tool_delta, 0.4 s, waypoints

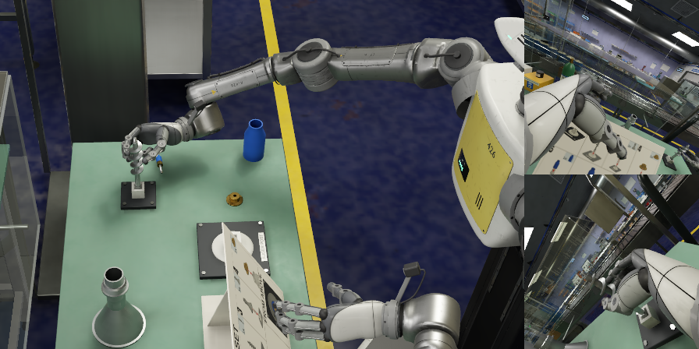R -214 1453 1457, -31 2 -95, -95 0 31, 28, tips 15 28 134, 25 73 135, 6 70 135, -10 43 72. L 159 1200 869, -57 44 69, 80 12 58, 104, tips 9 10 133, 25 -112 135, 6 -113 135, -11 -113 131. Base. Camera 1595, 5 72 70, 100 -7 0

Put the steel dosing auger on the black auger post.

R500500500500500500489t501504500i500493500m500492500r500500500 L500500500 B500500500
